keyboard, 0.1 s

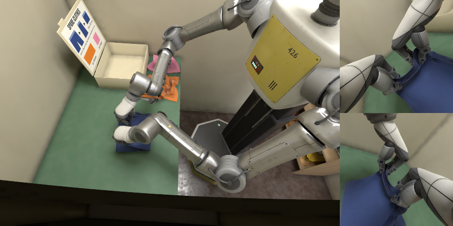R -188 761 380, -5 100 -6, -71 -8 -70, 0, tips 17 40 135, 27 55 136, 2 53 136, -11 50 131. L -184 759 291, -8 100 2, 97 9 -23, 0, tips 17 -39 135, 26 -54 136, 2 -52 135, -11 -49 131. Base. Camera 1654, 3 87 50, 100 -3 0

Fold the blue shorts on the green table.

R> a5 f6 s2 l1 L> a5 f6 w1
